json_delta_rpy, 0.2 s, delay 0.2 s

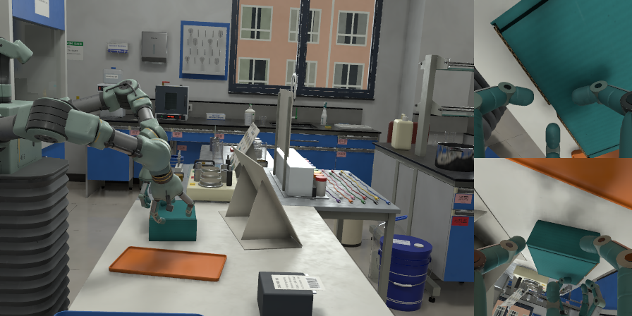R 602 -181 974, 18 55 -81, -94 35 2, 74, tips 0 -45 146, 39 22 147, -39 22 146. L 515 14 930, 1 0 -100, 100 8 1, 48, tips 0 32 133, 28 -16 133, -27 -16 132. Base. Camera 704 -1581 1389, 6 98 -17, 100 -5 5

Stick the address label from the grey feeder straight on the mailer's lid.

{"left": {"position": {"x": -0.1, "y": 0.4, "z": -5.2}}}
